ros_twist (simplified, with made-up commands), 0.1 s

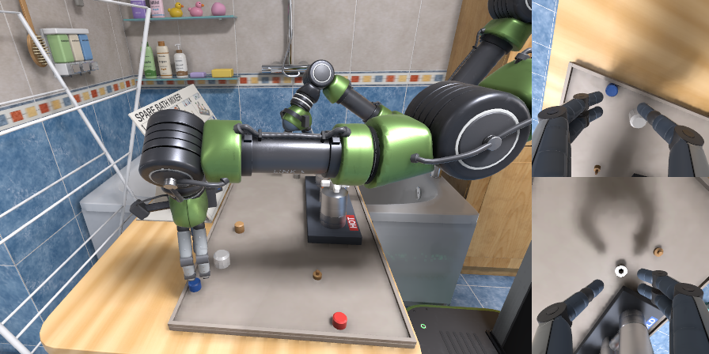R 612 -179 76, -1 0 -100, -79 -61 0, 46, tips 0 -32 145, 12 31 146, -12 31 147. L 774 260 60, 0 0 -100, 30 -95 0, 46, tips 0 32 145, 12 -32 147, -12 -31 146. Base. Camera 606 650 406, 11 -90 -43, -99 -11 -3

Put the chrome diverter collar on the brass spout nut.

right_twist: {linear: {x: 0.001, y: -0.002, z: -0.007}, angular: {x: 0.00, y: 0.00, z: 0.00}}
right_gripper: {position: 0.046}
right_thumb: {thumb_x: 0.000, thumb_y: 0.000, thumb_z: 0.000}
right_index: {index_x: 0.000, index_y: 0.000, index_z: 0.000}
right_middle: {middle_x: 0.000, middle_y: 0.000, middle_z: 0.000}
left_twist: {linear: {x: 0.000, y: 0.000, z: 0.000}, angular: {x: 0.00, y: 0.00, z: 0.00}}
left_gripper: {position: 0.047}
left_thumb: {thumb_x: 0.000, thumb_y: 0.000, thumb_z: 0.000}
left_index: {index_x: 0.000, index_y: 0.000, index_z: 0.000}
left_middle: {middle_x: 0.000, middle_y: 0.000, middle_z: 0.000}
cmd_vel: {linear: {x: 0.000, y: 0.000}, angular: {z: 0.00}}
